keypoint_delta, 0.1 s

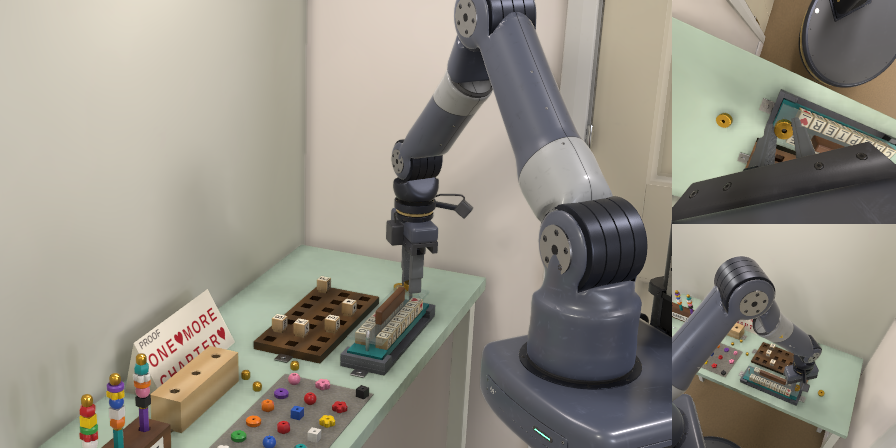R 145 769 1781, 0 100 0, 28 0 -96, 24. Base. Camera 836, 1 35 94, 100 -2 0

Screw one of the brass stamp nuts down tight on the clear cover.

R501500500515501477481501522 B500500500
